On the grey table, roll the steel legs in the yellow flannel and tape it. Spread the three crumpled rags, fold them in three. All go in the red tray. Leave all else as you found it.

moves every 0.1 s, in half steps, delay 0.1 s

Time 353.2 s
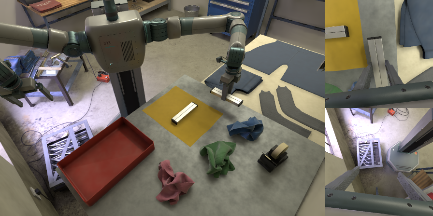C547 R338672424490593536597500526128e285593458 L573707455500600500565500576041e592641539

L431484483500460500500
L437488486499460502500
L443494488499460502500
L448496489499460502500
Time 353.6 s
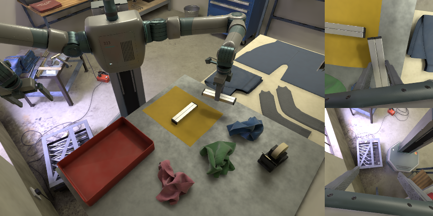C547 R338673424490593536597500526128e285593458 L562704452501600500547500588041e592639532

L451500491500462500500
L452500490500462500500
L452500490500460500500
L452498490500460500500e497490462
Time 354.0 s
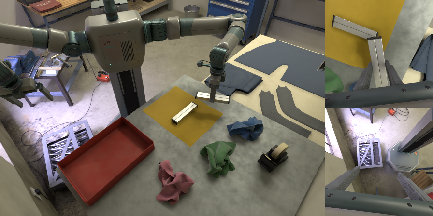C547 R338673424490593536597500526128e285593458 L554704450501600500526500597041e591638526

L452498490499460502500e496490463
L451498491499462502500e494486462
L452500492500462500500
L452500492500462500500
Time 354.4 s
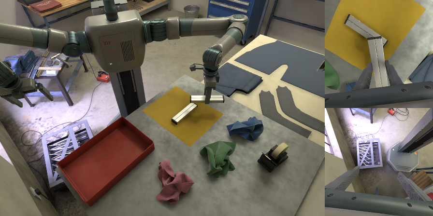C547 R338673424490593536597500526128e285593458 L546705448501600500503500600041e591637521

L452500490500460500500
L452500490499460502500
L452500490499460502500
L453498491500460500500
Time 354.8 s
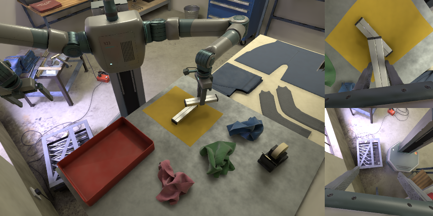C547 R338673424490593536597500526128e285593458 L538705447501600500480500598041e589635514

L452498492500462500500
L451500491500462500500
L451500491500462500500
L453500491500460500500
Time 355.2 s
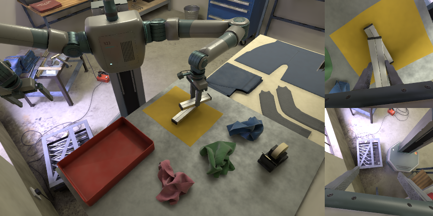C547 R338673424490593536597500526128e285593458 L530705445501600500458500591041e588635506

L453500491500460500500e485490452
L455502492499462502500e484488456
L459512493499466502500e486496460
L467524494499472502500
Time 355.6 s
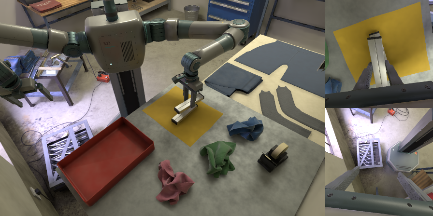C547 R338673424490593536597500526128e285593458 L521706443501600500437500577041e585633497

L480540497
L490548500500492500500
L496544502
L499536502
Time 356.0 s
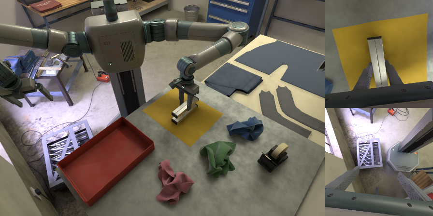C547 R338673424490593536597500526128e285593458 L517712442500600500429500571041e584636494

L499520502
hold
hold
hold
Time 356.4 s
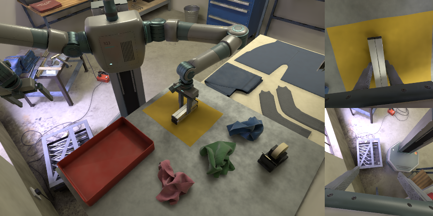C547 R338673424490593536597500526128e285593459 L517717442501600500429500571041e584638493

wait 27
L500498503
L500500503
L500502503
L502504501
L502504501
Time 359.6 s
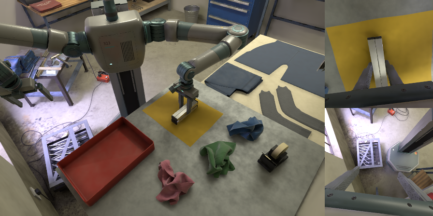C547 R338673424490593536597500526128e285593458 L517717442501600500429500571041e584638493

hold
L499502502
L499502502
L499504502
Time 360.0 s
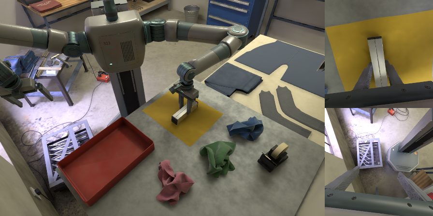C547 R338673424490593536597500526128e285593458 L517718442501600500429500571041e584639493

L500504503
L500504503
L500504503
L500498503
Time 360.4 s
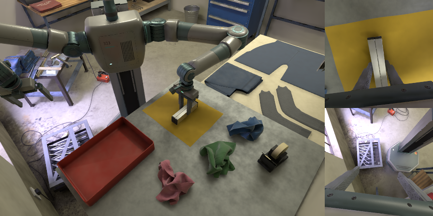C547 R338673424490593536597500526128e285593458 L517719442501600500429500571041e584639493

hold
hold
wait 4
L499498502500500500511
hold
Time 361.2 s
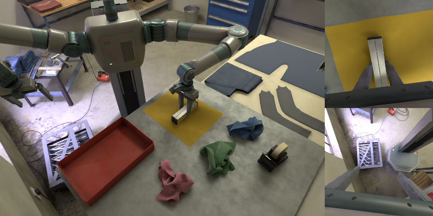C547 R338673424490593536597500526128e285593458 L517719442500600500429500571041e584639493

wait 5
L502500501
L503500503
hold
hold
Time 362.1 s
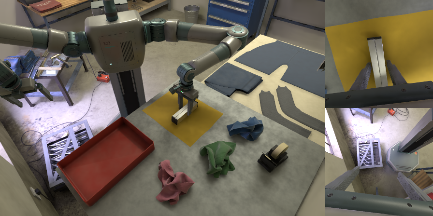C547 R338673424490593536597500526128e285593458 L517719442501600500429500571052e584640493

hold
hold
L499486502
L499472502
L499450502
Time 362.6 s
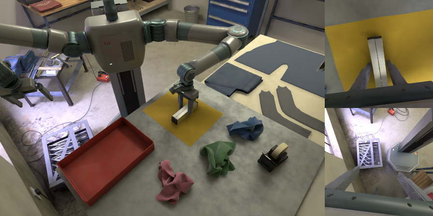C547 R338673424490593536597500526128e285593458 L518718442500600500429500571052e584639494

L499436502
L499426502
L499424502
L499428502
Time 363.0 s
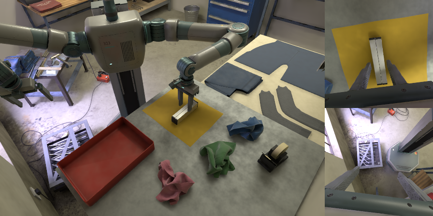C547 R338673424490593536597500526128e285593458 L517708442500600500429500571052e584634495

L500436503e497466503
L500448503
L500462503
L499478502
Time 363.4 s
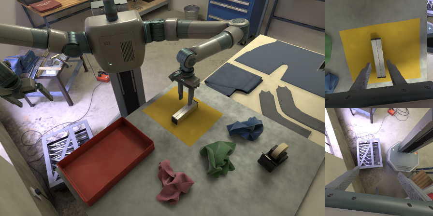C547 R338673424490593536597500526128e285593458 L517699442500600500429500571052e584630495

L499488502499500502500
hold
L500498503
hold
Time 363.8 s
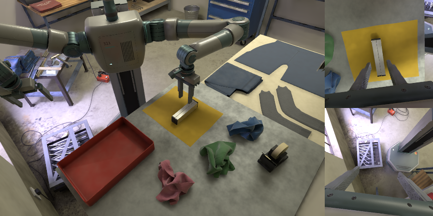C547 R338673424490593536597500526128e285593458 L517696442500600500429500571052e583629496

hold
B499500503
B495499514
B490497528
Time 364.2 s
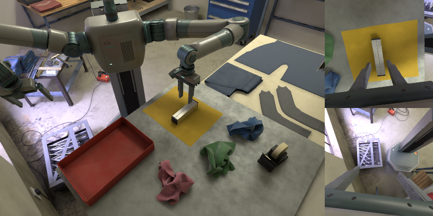C547 R339673423490593536596500527128e286593457 L518696444500600500428500570052e584629499

B485495543
B480494555
B477494565
B475493571
